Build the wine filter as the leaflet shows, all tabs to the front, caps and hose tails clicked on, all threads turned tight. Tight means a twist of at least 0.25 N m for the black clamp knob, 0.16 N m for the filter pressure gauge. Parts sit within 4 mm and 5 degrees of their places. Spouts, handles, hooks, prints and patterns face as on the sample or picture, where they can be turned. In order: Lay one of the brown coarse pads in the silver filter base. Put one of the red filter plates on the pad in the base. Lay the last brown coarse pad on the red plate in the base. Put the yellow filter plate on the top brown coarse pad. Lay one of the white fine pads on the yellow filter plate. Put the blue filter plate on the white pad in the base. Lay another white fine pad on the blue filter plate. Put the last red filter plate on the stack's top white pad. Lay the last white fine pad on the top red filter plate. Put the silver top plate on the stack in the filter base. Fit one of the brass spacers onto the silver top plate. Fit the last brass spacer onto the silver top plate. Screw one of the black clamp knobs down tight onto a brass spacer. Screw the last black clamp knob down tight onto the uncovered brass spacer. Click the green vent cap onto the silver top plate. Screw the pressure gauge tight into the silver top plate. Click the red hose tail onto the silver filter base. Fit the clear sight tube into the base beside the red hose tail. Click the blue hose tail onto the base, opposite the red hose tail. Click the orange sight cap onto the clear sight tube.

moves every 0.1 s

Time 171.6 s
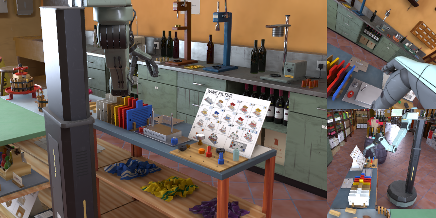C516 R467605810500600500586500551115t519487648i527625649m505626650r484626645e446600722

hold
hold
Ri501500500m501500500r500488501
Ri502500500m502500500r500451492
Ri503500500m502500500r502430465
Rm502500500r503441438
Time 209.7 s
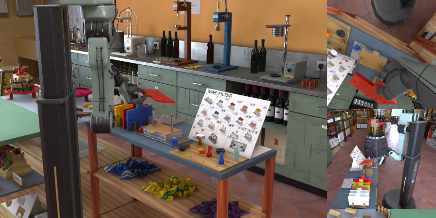C516 R470631794580511559482598507006t519543648i530568649m507569649r487551568e427636691

R516533478499493483500t501527489i498490496
R515534483500494484500
R513533488502495487500
R509527492502496490500
R505518495501497493500
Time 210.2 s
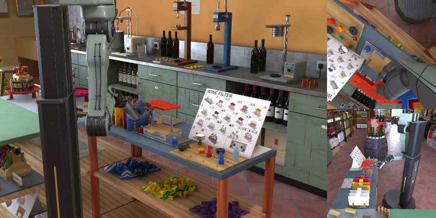C516 R477647787574491566506600506006t519543648i530568649m507569649r487551568e427631667

R502508498
R501502499
hold
hold
hold
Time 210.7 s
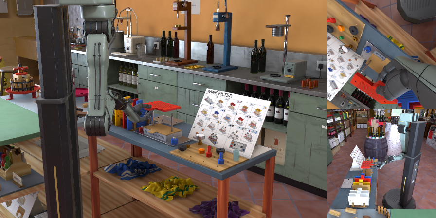C516 R477648787574490567507600506006t519543648i530568649m507568649r487551568e426630665

R502504500501499499500
R503509499502499499500
R503511498
R503510499501499500500
R502509500
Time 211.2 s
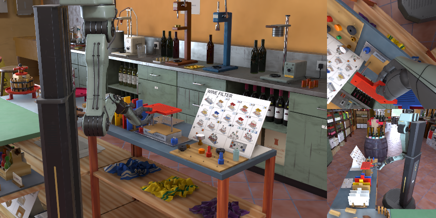C516 R478653787573489568508599508006t519543648i530568649m507568649r487551568e425630664

R500507500
R500506500
R500504500
R500502500
hold
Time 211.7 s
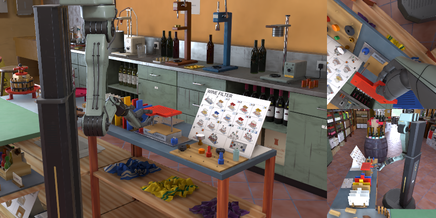C516 R478655787573489568508599508006t519543648i530568649m507568649r487551568e425629663

hold
R500499500501500499500
hold
hold
R500505500498500502500
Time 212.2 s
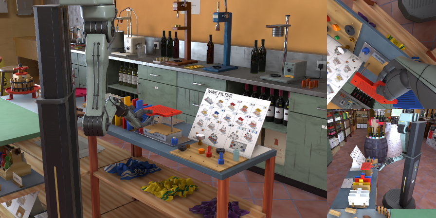C516 R478655787573488568508599509006t519543648i530568649m507568649r487551568e425629663

R500511500497500504500t500527489i498490497m500489496
R500516500495500505500
R500519500493500506500
R500520500493500507500
R500520500494500507500
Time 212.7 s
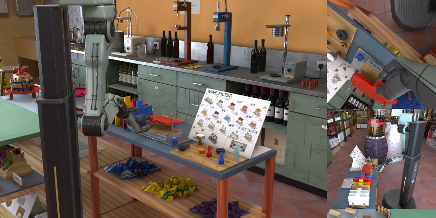C516 R478666787573505568496600497007t518543648i530568649m508569649r487551568e423631667

R500517500494500506500
R500512501496500505500
R500507500498500503500
hold
hold
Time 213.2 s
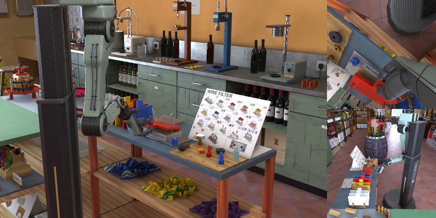C516 R478671787572513568490599492006t518543648i530568649m508569649r487551568e422632670

hold
R500499500500500500500t500514495i500495498m500494497
Rt500499500i500499500m500499500
Ri500501500m500501500
hold
Rt500500499i500501500m500501500
Rt500499500i500501500
Rt500497500i499503500m500503500
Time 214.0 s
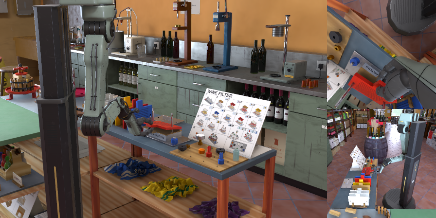C516 R478671787572513568490599491011t518542648i530571650m508572650r487551568e422632670

Rm500503499
Ri499502499
hold
R500499499m499500500
Ri500499500
